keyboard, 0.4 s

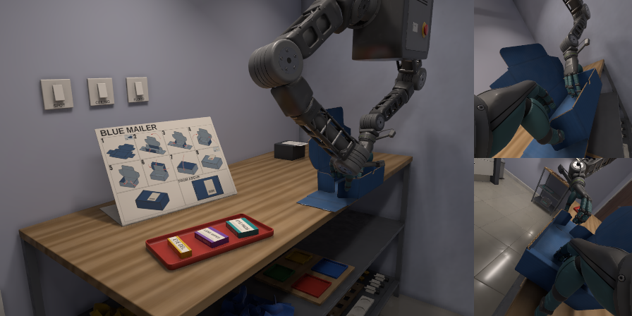R 477 395 1337, 1 100 3, -64 3 -76, 96, tips 15 -12 123, 21 106 124, 4 106 125, -13 107 121. L 350 352 1153, 13 87 47, 3 47 -88, 46, tips 15 -16 124, 21 -76 125, 4 -76 125, -12 -77 122. Base. Camera 1194, -1 23 97, 100 2 0

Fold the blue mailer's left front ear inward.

R> middle 0 1 -1 L> d9 w28 e8 x3
